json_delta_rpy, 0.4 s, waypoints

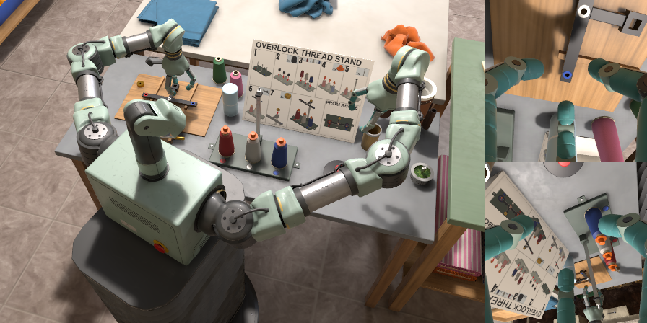R 568 -311 304, -5 29 -96, -78 59 22, 67, tips 0 -41 147, 36 21 147, -36 21 147. L 513 352 119, -1 0 -100, 49 87 -1, 47, tips 0 32 147, 27 -16 146, -28 -16 146. Base. Camera -373 -507 1321, 49 32 -81, 54 -84 -1

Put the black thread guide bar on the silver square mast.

{"right": {"position": {"x": 0.0, "y": 0.3, "z": 0.0}, "thumb": {"thumb_x": 0.0, "thumb_y": 0.4, "thumb_z": 0.0}, "index": {"index_x": 0.0, "index_y": 0.1, "index_z": -0.1}, "middle": {"middle_x": 0.2, "middle_y": 0.2, "middle_z": -0.1}}, "left": {"position": {"x": -1.0, "y": 57.0, "z": -50.7}, "rotation": {"roll": 0.4, "pitch": -0.1, "yaw": 16.9}, "thumb": {"thumb_x": 0.0, "thumb_y": -0.2, "thumb_z": 0.0}, "index": {"index_x": -0.4, "index_y": 0.0, "index_z": -0.3}, "middle": {"middle_x": -0.6, "middle_y": 0.2, "middle_z": 0.6}}}
